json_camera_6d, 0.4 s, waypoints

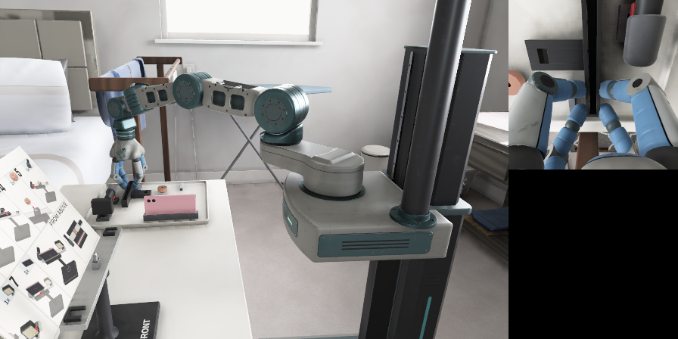R -423 46 1274, -2 94 35, -80 -23 55, 26, tips 0 -23 156, 21 0 157, 0 22 156, -22 0 157. Base. Camera 533, 2 -94 -35
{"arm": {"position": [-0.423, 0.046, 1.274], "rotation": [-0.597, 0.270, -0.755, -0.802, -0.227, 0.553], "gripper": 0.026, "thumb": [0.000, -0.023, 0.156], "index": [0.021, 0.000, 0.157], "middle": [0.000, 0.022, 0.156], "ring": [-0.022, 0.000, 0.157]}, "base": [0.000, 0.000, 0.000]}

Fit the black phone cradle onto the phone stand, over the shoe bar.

{"arm": {"position": [-0.409, 0.051, 1.255], "rotation": [-0.597, 0.270, -0.756, -0.802, -0.226, 0.553], "gripper": 0.011, "thumb": [0.000, -0.010, 0.150], "index": [0.000, 0.000, 0.146], "middle": [0.000, 0.002, 0.146], "ring": [-0.001, 0.000, 0.145]}, "base": [0.000, 0.000, 0.000]}
